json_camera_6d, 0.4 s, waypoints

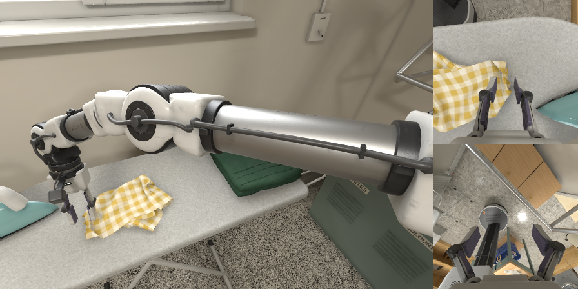R 889 -128 414, -4 77 64, 94 26 -24, 96. L -341 181 587, 5 92 39, -96 15 -23, 34. Camera 1461, 4 -76 -64
{"right": {"position": [0.889, -0.128, 0.414], "rotation": [0.352, -0.591, 0.726, 0.935, 0.256, -0.244], "gripper": 0.096}, "left": {"position": [-0.341, 0.181, 0.587], "rotation": [0.273, 0.364, -0.891, -0.961, 0.148, -0.235], "gripper": 0.034}}

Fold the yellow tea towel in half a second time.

{"right": {"position": [0.890, -0.128, 0.414], "rotation": [0.352, -0.591, 0.726, 0.935, 0.257, -0.244], "gripper": 0.096}, "left": {"position": [-0.298, 0.055, 0.604], "rotation": [0.169, 0.342, -0.924, -0.986, 0.070, -0.154], "gripper": 0.034}}
